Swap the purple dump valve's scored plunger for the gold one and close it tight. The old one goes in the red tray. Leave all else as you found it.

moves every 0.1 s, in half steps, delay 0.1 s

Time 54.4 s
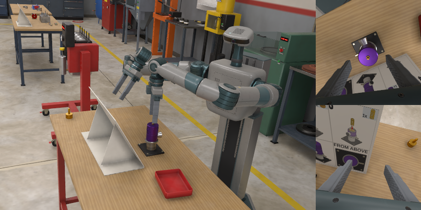C522 R460661664453584472449500586079e472644754 L509667613500600500512500401086e584617576

hold
hold
L502498501
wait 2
R504496501 L506496500
hold
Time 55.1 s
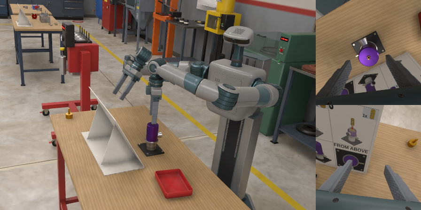C522 R460661664453584472449500586079e472644755 L509668613500600500511500401086e584617576

hold
R504496499 L504496501
R504496499
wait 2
L504516501500498500492
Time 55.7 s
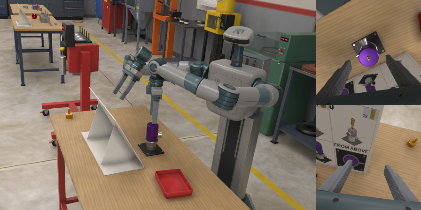C522 R460661664453584472449500586079e472644754 L509667613500600500511500401086e584617576

L504536499
L504560499500496500500
L503572497500494500500
L504568499
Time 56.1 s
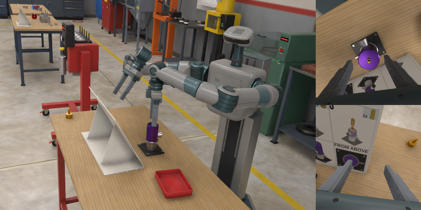C522 R460661664453584472449500586079e472644754 L509675613500600500513500401078e585621575

L504558501500496500500
L504536501
hold
hold
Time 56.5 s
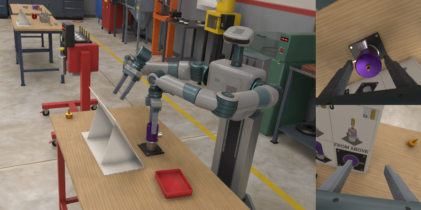C522 R460661664453584472449500586079e472644754 L510683613501600500515500401078e585626574

L502498501501500502460
L502498501501500502460
L502498499501500502460
L502498501500500500490
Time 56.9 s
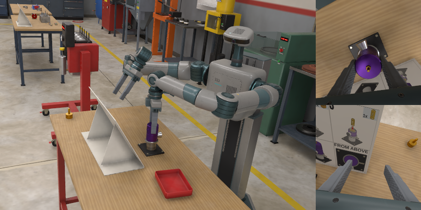C522 R460661664453584472449500586079e472644754 L510683613500600500515500401057e585626574

L502498501500500500490
L502498501500500500490
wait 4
L502498501500454500500
L502498501500406500500
L502498501500366500500
L502498501500350500500
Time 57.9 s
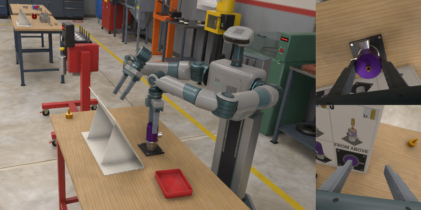C522 R460661664453584472449500586079e472644754 L510683613500600500549500413057e585626574

L502498501500346500500
L502498501500346500500
L502498501500346500500
L502498501500346500500
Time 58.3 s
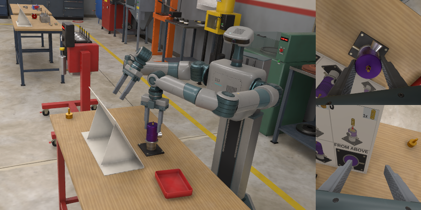C522 R460661664453584472449500586079e472644755 L510683613500600500597500478057e585625574

L502498501500344500500
L502498501500344500500
L502498501500346500500
L502498501500346500500
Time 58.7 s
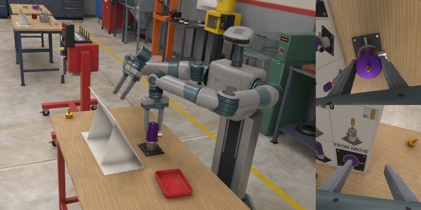C522 R460661664453584472449500586079e472644755 L510683613500600500582500558057e585623574

L502498501500346500500
L502498501500346500500
L502498501500346500500
L502498501500344500500
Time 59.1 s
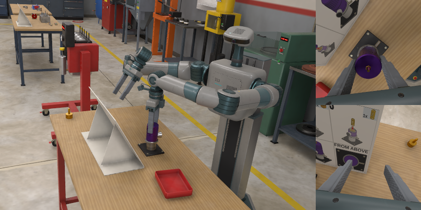C522 R460661664453584472449500586079e472644755 L510683613500600500512500599057e586621574

L502498501500344500500
L502498501500346500500
L502498501500346500500
L502498501500348500500e500480506
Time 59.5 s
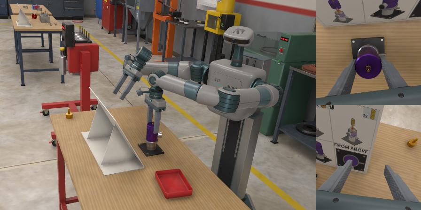C522 R460661664453584472449500586079e472644755 L510682613500600500434500575057e586619574

L502498501500346500500
L502498501500346500500
L502498501500346500500
L502498501500354500500
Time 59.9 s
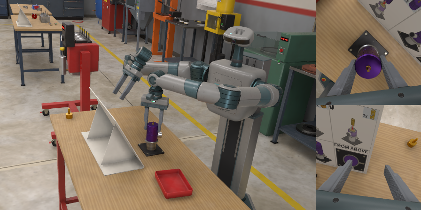C522 R460661664453584472449500586079e472644754 L510682613500600500400500501057e586616575

L502498501500394500500
L502498501500440500500
hold
hold
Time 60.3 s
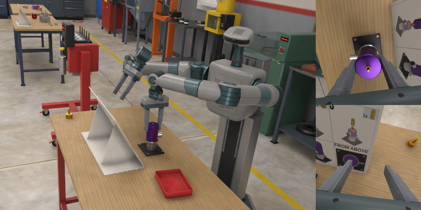C522 R460661664453584472449500586079e472644754 L510682613500600500410500456057e586614575

L502498501500498500500
hold
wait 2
L502498501500500500515
hold
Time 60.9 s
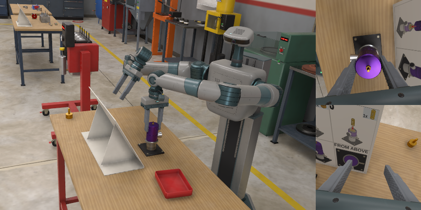C522 R460661664453584472449500586079e472644754 L510682613500600500411500455057e586614575

hold
hold
L504498499500526500500
L504498499500570500500
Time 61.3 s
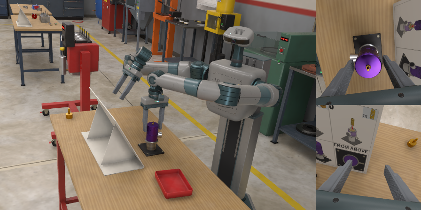C522 R460661664453584472449500586079e472644754 L510682613500600500411500455072e586614576

L504498499500614500500
L504498499501640502500
L504498499501650502500
L504498499500652500500
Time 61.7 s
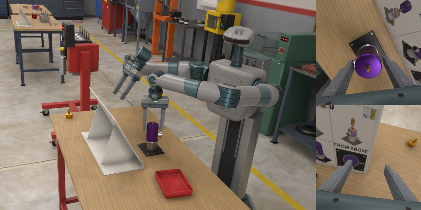C522 R460661664453584472449500586079e472644754 L510682613500600500401500511072e586617575

L502498499500652500500
L502498499500652500500
L502498501500652500500
L504498501500654500500
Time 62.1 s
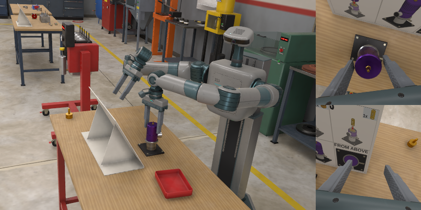C522 R460661664453584472449500586079e472644754 L510682613500600500442500581072e586619574

L502498501500654500500
L502498501500654500500
L502498499500652500500
L502498499500652500500
